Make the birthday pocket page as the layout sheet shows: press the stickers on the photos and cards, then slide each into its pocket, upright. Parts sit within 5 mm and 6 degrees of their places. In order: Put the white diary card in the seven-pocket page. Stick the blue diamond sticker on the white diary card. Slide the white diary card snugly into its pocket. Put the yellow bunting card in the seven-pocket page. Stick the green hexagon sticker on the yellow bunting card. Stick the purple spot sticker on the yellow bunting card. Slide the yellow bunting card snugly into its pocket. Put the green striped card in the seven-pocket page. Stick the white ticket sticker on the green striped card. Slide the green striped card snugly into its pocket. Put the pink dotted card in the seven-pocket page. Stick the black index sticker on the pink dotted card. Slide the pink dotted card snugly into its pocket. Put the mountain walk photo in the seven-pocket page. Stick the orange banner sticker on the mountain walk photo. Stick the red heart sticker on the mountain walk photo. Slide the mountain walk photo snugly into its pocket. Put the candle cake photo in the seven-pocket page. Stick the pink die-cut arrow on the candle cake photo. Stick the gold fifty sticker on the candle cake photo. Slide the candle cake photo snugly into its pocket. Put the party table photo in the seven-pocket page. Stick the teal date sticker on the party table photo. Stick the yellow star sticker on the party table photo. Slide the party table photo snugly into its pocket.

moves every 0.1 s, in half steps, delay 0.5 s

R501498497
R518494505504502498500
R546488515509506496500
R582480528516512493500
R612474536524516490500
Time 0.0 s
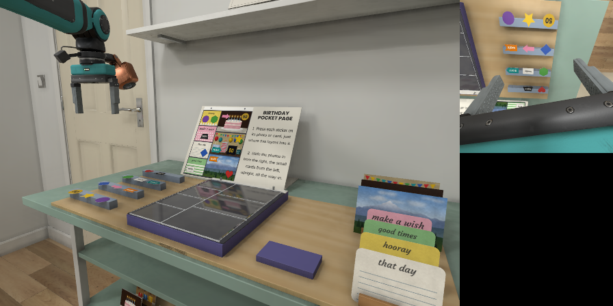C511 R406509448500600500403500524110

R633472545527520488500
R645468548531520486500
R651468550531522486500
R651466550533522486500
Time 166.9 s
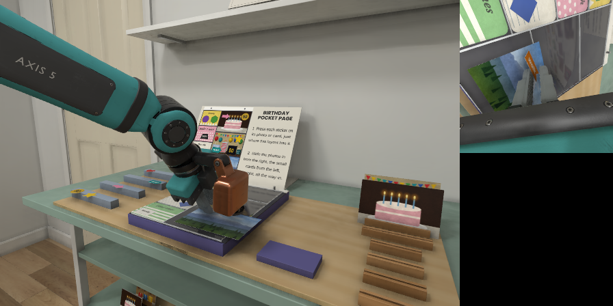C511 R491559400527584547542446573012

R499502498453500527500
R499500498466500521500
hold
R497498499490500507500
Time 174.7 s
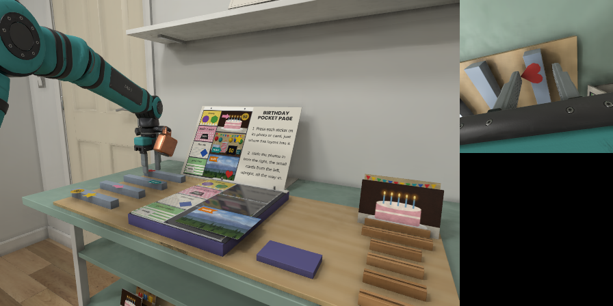C511 R427565500500600500550500587049

hold
R499496498500500500497
hold
R501498497500500500497
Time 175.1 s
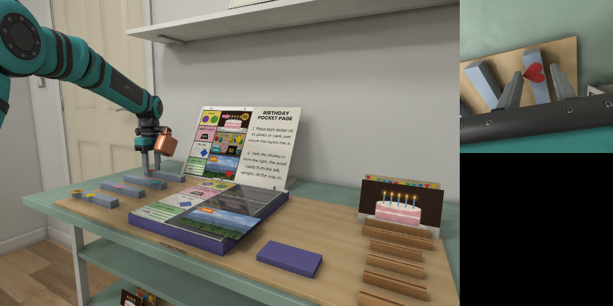C511 R427565500500600500550500587043

hold
R501498497501500502497
hold
R499486498500500500497
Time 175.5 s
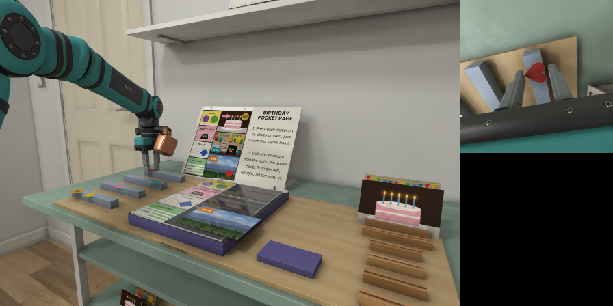C511 R427565500500600500550500587037

R499464498
R510446483
R529438452
R551448417
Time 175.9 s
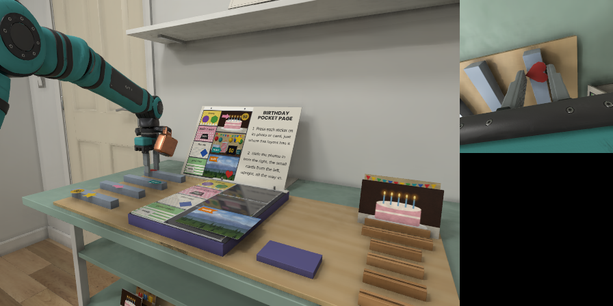C511 R427565500500600500550500587033

R568466390
R578480374
R581492366
R582496364500500500500
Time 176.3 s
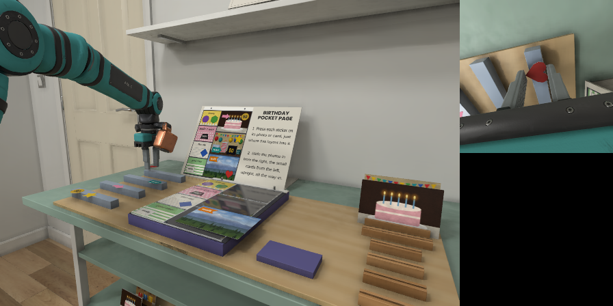C511 R428560500500600500550500587033

R582496362
R582496362
R582498362
R583498361
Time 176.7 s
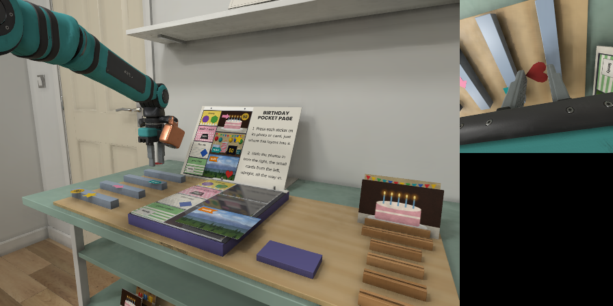C511 R438555484500600500550500587033

R583498361
R583498361
R582498362
R582498362
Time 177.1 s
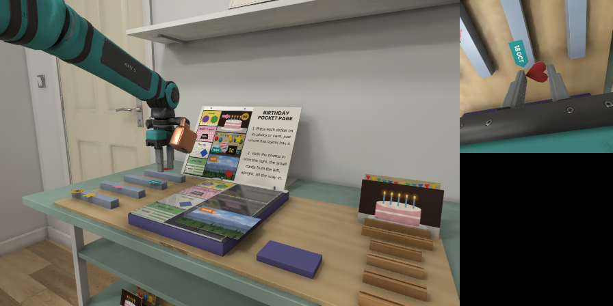C511 R450555463499600500550500587033

R582496362
R582496362
R584496363
R583498361
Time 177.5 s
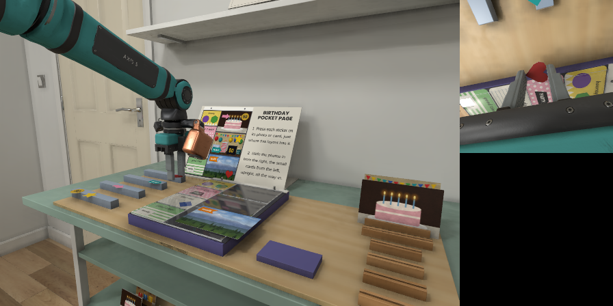C511 R463555442499600500550500587033

R583498361
R582498362499498498500
R582498362
R581498366
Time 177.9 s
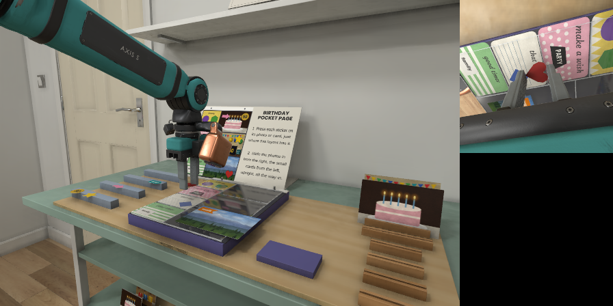C511 R476555422499600500550500587033

R580498369
R567508388
R546522421
R526528454
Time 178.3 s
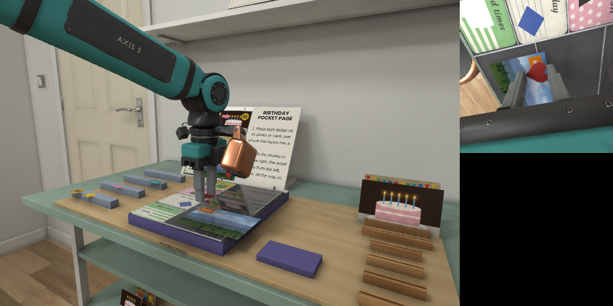C511 R489555401499600501550500587033

R513522479
R504512489
hold
hold
